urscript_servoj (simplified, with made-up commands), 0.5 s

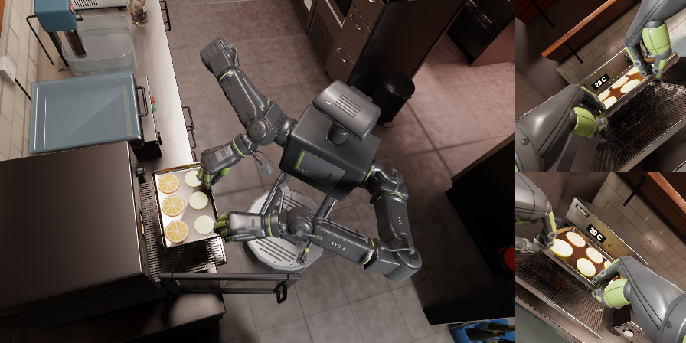R joints -7 137 48 127 -87 90 -83, 386 -266 1213, 25 -17 -95, 76 -57 30, 0, tips 18 39 124, 28 52 126, 7 51 124, -10 43 56, -22 42 51. L joints 111 18 -84 94 77 -35 37, 487 -158 1209, 28 -49 -83, -43 70 -56, 0, tips 16 -39 124, 24 -56 125, 6 -51 124, -10 -43 56, -22 -42 51. Torso joints 383. Camera 731 -9 2071, -46 -16 -87, -49 87 10
right: servoj([-0.1176, 2.3920, 0.8351, 2.2104, -1.5242, 1.5736, -1.4419])
right: rq_move(255)
right: set_thumb([0.018, 0.039, 0.124])
right: set_index([0.028, 0.052, 0.126])
right: set_middle([0.007, 0.051, 0.124])
right: set_ring([-0.010, 0.043, 0.056])
right: set_little([-0.022, 0.042, 0.051])
left: servoj([1.9345, 0.3165, -1.4675, 1.6479, 1.3423, -0.6077, 0.6408])
left: rq_move(255)
left: set_thumb([0.016, -0.039, 0.124])
left: set_index([0.024, -0.056, 0.125])
left: set_middle([0.006, -0.051, 0.124])
left: set_ring([-0.010, -0.043, 0.056])
left: set_little([-0.022, -0.042, 0.051])
set_torso([0.383])

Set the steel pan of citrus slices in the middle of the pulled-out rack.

right: servoj([-0.2572, 2.3208, 0.6705, 2.3738, -1.7996, 1.4635, -1.2503])
right: set_thumb([0.019, 0.062, 0.114])
right: set_index([0.019, 0.035, 0.118])
right: set_middle([0.006, 0.046, 0.121])
right: set_ring([-0.011, 0.043, 0.056])
left: servoj([1.7547, 0.2529, -1.5474, 1.6325, 1.0354, -0.5091, 0.7844])
left: set_thumb([0.018, -0.057, 0.116])
left: set_index([0.021, -0.043, 0.120])
left: set_middle([0.006, -0.044, 0.120])
left: set_ring([-0.010, -0.043, 0.055])
